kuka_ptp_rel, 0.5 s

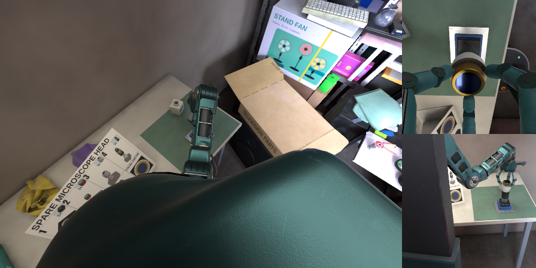R joints 44 23 88 18 -75 153, 450 -315 203, -1 0 -100, -96 29 1, 51, tips 0 -34 152, 30 17 153, -29 17 152. Torso joints 839. Base. Camera 81 -38 915, 37 -28 -89, -61 -79 0

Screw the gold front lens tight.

PTP_REL {A1 3.77, A2 11.37, A3 -19.99, A4 20.15, A5 -25.80, A6 -54.75}
GRIP(45.8)
SET_thumb({thumb_x 0.0, thumb_y 3.1, thumb_z 0.0})
SET_index({index_x -3.3, index_y -1.9, index_z 0.1})
SET_middle({middle_x 3.0, middle_y -1.1, middle_z 0.1})
